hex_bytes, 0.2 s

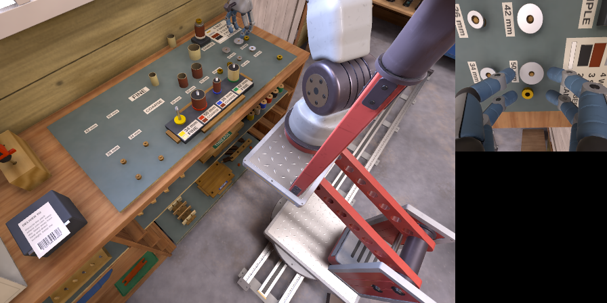R 56 551 928, 0 100 0, -75 0 67, 42, tips 18 -29 146, 18 30 146, -18 29 146, -18 -29 146. Base. Camera 1444, 1 87 49, 100 -1 0

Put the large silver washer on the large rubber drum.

7FF80D867800800800AA3800800800800800800800800800800800800800800800
